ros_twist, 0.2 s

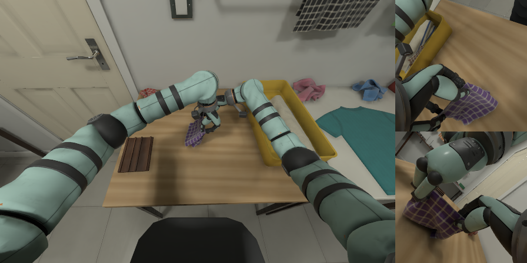R 570 -28 99, 1 45 -89, 4 89 45, 0, tips 14 35 103, 18 47 105, 4 46 105. L 483 -27 97, 2 46 -89, 3 89 46, 0, tips 14 -34 104, 18 -45 105, 7 -44 105. Base. Head 0 46. Camera 144 -1 551, 59 0 -81, 0 -100 0

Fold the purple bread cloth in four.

right_twist: {linear: {x: 0.000, y: -0.008, z: -0.001}, angular: {x: 0.00, y: 0.00, z: 0.00}}
right_gripper: {position: 0.000}
right_thumb: {thumb_x: 0.000, thumb_y: 0.000, thumb_z: 0.000}
right_index: {index_x: 0.000, index_y: 0.000, index_z: 0.000}
right_middle: {middle_x: 0.000, middle_y: 0.000, middle_z: 0.000}
left_twist: {linear: {x: 0.002, y: -0.013, z: -0.005}, angular: {x: 0.00, y: 0.00, z: 0.00}}
left_gripper: {position: 0.000}
left_thumb: {thumb_x: 0.000, thumb_y: 0.000, thumb_z: 0.000}
left_index: {index_x: 0.000, index_y: 0.000, index_z: 0.000}
left_middle: {middle_x: 0.000, middle_y: 0.000, middle_z: 0.000}
cmd_vel: {linear: {x: 0.000, y: 0.000}, angular: {z: 0.00}}
head: {pan: 0.00, tilt: 0.00}
